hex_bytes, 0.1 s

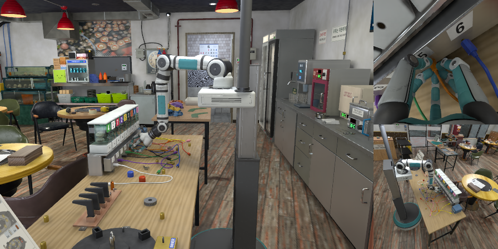R -356 551 1842, -80 60 7, 60 80 -6, 15, tips 0 -25 147, 14 -4 143, 7 9 143, -6 8 142, -11 -5 142. Base. Camera 1418, 0 21 98, 100 1 0

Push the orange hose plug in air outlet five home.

800800800800800800FFF8008008008627DE83084085E8357B685383479F7D0832800800800
